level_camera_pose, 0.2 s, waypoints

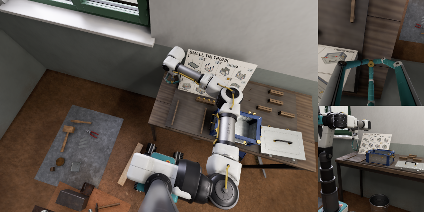R 94 1003 576, 0 100 0, -80 0 61, 15, tips 0 -13 199, 11 7 199, -13 8 199. Base. Camera 1055, 0 93 36, 100 0 0
R524751394500600500420500561015t500500500i500500500m500500500 B500500500

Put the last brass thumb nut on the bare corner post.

R530739390500600499418500558000t500510498i490491495m511492496
